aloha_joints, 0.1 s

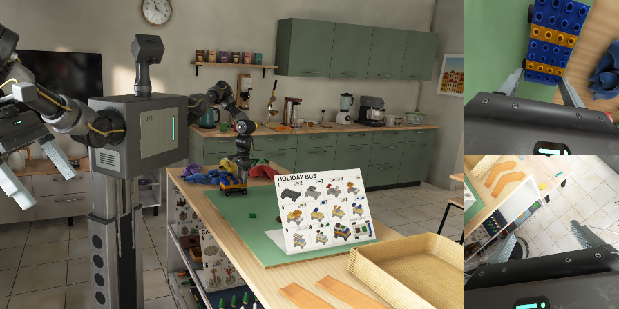R joints -6 123 1 67 -63 55 68, 456 -671 490, 49 27 -83, 40 -91 -6, 110. L joints 40 107 -84 117 -46 -6 148, 186 612 86, 0 0 -100, -76 65 0, 72. Torso joints 836. Base. Camera 975 -1013 702, -45 85 -26, 88 48 5
[0.692, 1.869, -1.465, 2.050, -0.796, -0.108, 2.591, 0.66, -0.099, 2.139, 0.011, 1.165, -1.108, 0.952, 1.190, 1.00, 0.836, 0.000, 0.000, 0.000]

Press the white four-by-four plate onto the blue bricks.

[0.692, 1.869, -1.465, 2.050, -0.796, -0.108, 2.591, 0.70, -0.099, 2.139, 0.011, 1.165, -1.108, 0.952, 1.191, 1.00, 0.836, 0.000, 0.000, 0.000]
